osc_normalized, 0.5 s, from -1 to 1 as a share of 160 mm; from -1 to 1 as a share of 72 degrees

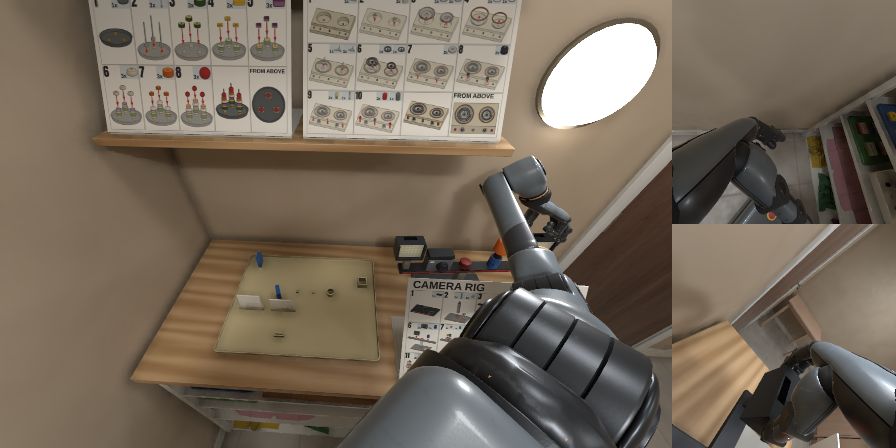R 138 -819 1141, -22 16 -96, -65 -76 2, 75, tips 17 2 124, 28 93 125, 6 94 124, -14 42 56. L 245 303 725, 26 -76 -60, -49 -64 59, 96, tips 17 13 122, 29 -106 123, 6 -107 125, -18 -107 121. Base. Head -40 42. Camera 114 -54 1655, 57 -48 -67, -64 -77 0

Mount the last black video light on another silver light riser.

[0.000, 0.000, 0.000, 0.000, 0.000, 0.000, -0.90, -0.005, -0.117, -0.002, 0.011, 0.086, -0.004, 0.000, 0.077, 0.000, -0.001, -0.007, 0.025, 0.000, 0.000, 0.000, 0.000, 0.000, 0.000, -1.00, 0.000, 0.000, 0.000, 0.000, 0.000, 0.000, 0.000, 0.000, 0.000, 0.000, 0.000, 0.000, 0.000, 0.000, 0.000, 0.000, 0.000]
